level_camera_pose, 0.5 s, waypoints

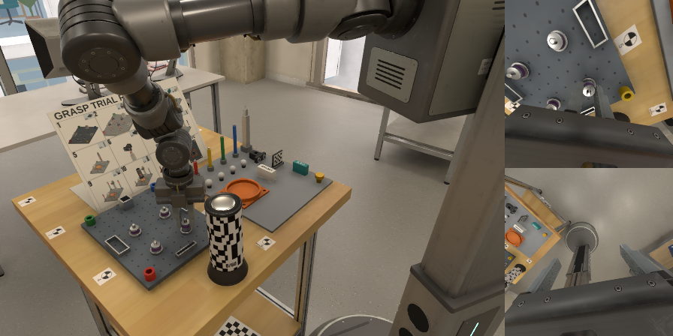R 500 112 986, 0 100 0, 94 0 34, 110. L -173 552 642, 0 100 0, 100 0 7, 20. Base. Camera 601, -1 53 85, 100 1 0
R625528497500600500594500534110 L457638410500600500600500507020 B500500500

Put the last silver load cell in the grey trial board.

L457641410500600500600500507000
